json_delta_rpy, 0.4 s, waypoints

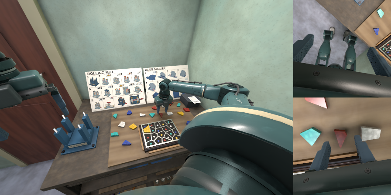R 408 -474 59, 0 0 -100, -42 -91 0, 49. L 415 44 336, 0 0 -100, 0 -100 0, 110. Base. Head -41 35. Camera 96 -58 533, 62 -54 -57, -66 -75 0

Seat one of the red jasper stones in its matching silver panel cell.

{"right": {"position": {"x": 0.9, "y": -0.8, "z": -23.8}, "rotation": {"roll": 0.0, "pitch": -0.1, "yaw": 2.3}}, "left": {"position": {"x": -0.1, "y": 0.0, "z": 0.0}}, "base": {"forward": -0.3, "left": 0.0, "turn_left": 0.0}}
